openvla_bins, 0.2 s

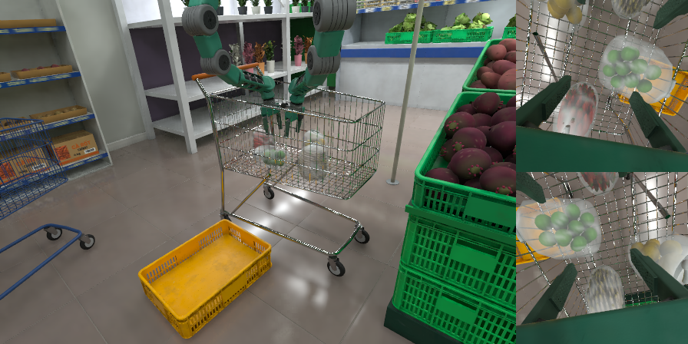R 182 -207 1520, -6 84 55, 65 -38 66, 94. L 90 -236 1592, 20 92 33, -65 38 -66, 104. Base. Camera 1220, -7 -89 -45

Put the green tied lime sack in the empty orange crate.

128 128 128 128 128 128 255 129 129 128 129 128 128 255 128 128 128
